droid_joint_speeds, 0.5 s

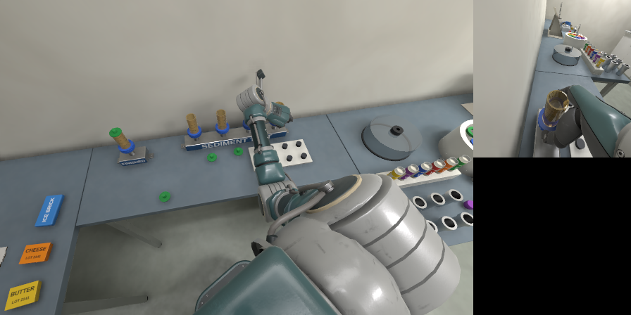R joints 19 12 25 83 -40 -95 111, 460 -531 94, 30 -31 -90, -73 -68 -1, 47, tips 12 13 124, 24 74 125, 7 76 126, -10 43 56, -22 42 50. Torso joints 762. Base. Head -38 58. Camera 108 -48 709, 42 -33 -85, -62 -78 0

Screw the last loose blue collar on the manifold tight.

[-0.59, 0.27, 0.05, 0.48, 0.96, 0.67, -0.97, 0.43, -0.005, -0.021, 0.001, 0.002, 0.016, 0.001, 0.000, 0.017, 0.002, 0.000, -0.003, 0.000, 0.000, 0.000, 0.000, 0.000, 0.000, 0.000, 0.000, 0.00, 0.00]
